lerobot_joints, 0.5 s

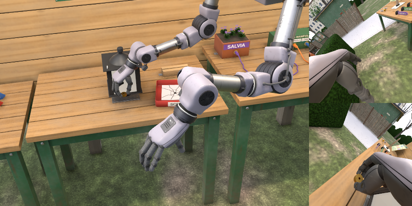R joints 9 0 71 3 -43 -5, 525 -264 129, 0 0 -100, 100 6 0, 20, tips 15 26 124, 22 62 125, 5 61 125, -12 42 56, -28 39 51. L joints 23 23 87 24 -73 -1, 592 425 346, 0 0 -100, -100 0 0, 96, tips 15 12 123, 26 -105 124, 5 -106 125, -16 -106 122, -40 -102 103. Torso joints 683. Base. Camera 846 1102 1026, -27 -78 -57, -93 36 -4
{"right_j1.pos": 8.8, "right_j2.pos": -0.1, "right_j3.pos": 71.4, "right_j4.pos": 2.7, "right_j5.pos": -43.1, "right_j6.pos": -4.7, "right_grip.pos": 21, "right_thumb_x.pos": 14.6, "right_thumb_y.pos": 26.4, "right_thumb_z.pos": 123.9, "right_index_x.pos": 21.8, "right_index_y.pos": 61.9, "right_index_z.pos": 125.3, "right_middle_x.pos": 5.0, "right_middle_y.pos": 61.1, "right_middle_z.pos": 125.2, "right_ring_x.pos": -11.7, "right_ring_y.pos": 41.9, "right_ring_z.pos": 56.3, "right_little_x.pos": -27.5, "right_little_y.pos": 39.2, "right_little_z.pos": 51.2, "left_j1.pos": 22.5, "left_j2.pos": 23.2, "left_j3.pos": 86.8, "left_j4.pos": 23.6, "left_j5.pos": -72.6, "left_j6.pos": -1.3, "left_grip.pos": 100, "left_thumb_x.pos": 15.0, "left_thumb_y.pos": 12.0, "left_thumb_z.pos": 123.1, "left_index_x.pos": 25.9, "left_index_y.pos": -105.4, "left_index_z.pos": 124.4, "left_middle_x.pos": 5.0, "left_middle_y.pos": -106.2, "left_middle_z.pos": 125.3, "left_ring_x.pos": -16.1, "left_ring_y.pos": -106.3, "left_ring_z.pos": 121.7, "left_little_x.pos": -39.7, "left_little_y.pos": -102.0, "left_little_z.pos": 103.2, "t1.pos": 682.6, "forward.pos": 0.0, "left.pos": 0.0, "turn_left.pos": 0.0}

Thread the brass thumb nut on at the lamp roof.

{"right_j1.pos": 15.7, "right_j2.pos": 12.4, "right_j3.pos": 81.6, "right_j4.pos": 30.6, "right_j5.pos": -65.1, "right_j6.pos": -31.3, "right_grip.pos": 5, "right_thumb_x.pos": 16.5, "right_thumb_y.pos": 42.6, "right_thumb_z.pos": 119.8, "right_index_x.pos": 20.8, "right_index_y.pos": 52.6, "right_index_z.pos": 122.3, "right_middle_x.pos": 5.0, "right_middle_y.pos": 53.8, "right_middle_z.pos": 122.1, "right_ring_x.pos": -11.6, "right_ring_y.pos": 42.4, "right_ring_z.pos": 56.0, "right_little_x.pos": -27.4, "right_little_y.pos": 39.7, "right_little_z.pos": 50.8, "left_j1.pos": 22.5, "left_j2.pos": 23.2, "left_j3.pos": 86.9, "left_j4.pos": 23.5, "left_j5.pos": -72.6, "left_j6.pos": -1.3, "left_grip.pos": 100, "left_thumb_x.pos": 15.0, "left_thumb_y.pos": 12.0, "left_thumb_z.pos": 123.1, "left_index_x.pos": 25.9, "left_index_y.pos": -105.4, "left_index_z.pos": 124.4, "left_middle_x.pos": 5.0, "left_middle_y.pos": -106.2, "left_middle_z.pos": 125.3, "left_ring_x.pos": -16.1, "left_ring_y.pos": -106.3, "left_ring_z.pos": 121.7, "left_little_x.pos": -39.7, "left_little_y.pos": -102.0, "left_little_z.pos": 103.2, "t1.pos": 682.6, "forward.pos": 0.0, "left.pos": -0.1, "turn_left.pos": 0.0}
